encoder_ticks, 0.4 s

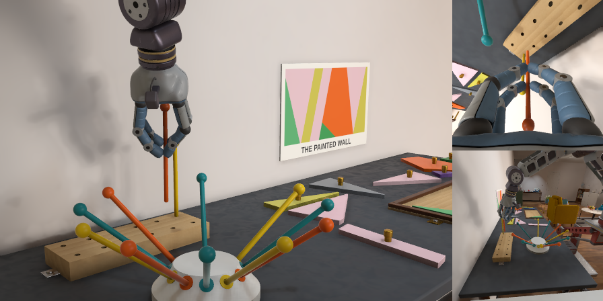R joints 87 50 71 -21 46 -31, 252 -758 177, -24 -26 -94, 74 -68 0, 0, tips 18 -6 146, 18 7 146, -18 10 146, -18 -10 146. Torso joints 429. Base. Camera 758 -49 326, -67 -72 -18, -74 68 0
3035,2616,2855,1813,2575,1690,0,18,-6,146,18,7,146,-18,10,146,-18,-10,146,429,0,0,2048

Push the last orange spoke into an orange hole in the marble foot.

3159,2577,2885,2073,2734,1568,0,18,-3,145,18,4,144,-18,5,144,-18,-5,144,429,0,0,2048
